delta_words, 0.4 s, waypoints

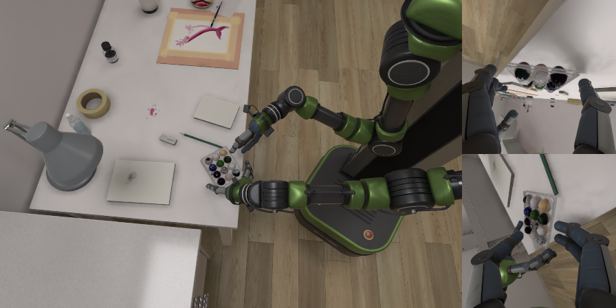R 20 914 418, -62 65 -45, 47 76 46, 49, tips 0 -34 145, 12 32 146, -12 32 146. L -11 950 330, -28 72 64, -88 7 -46, 126, tips 0 75 145, 12 -74 147, -12 -74 147. Camera 982, -1 92 40, 100 1 0

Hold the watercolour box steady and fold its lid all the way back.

R left 1 down 6 tipnear 4 cw 4 tipright 2 open 1t500500499i500500500m500500500 L left 6 down 11 away 10 tipaway 0
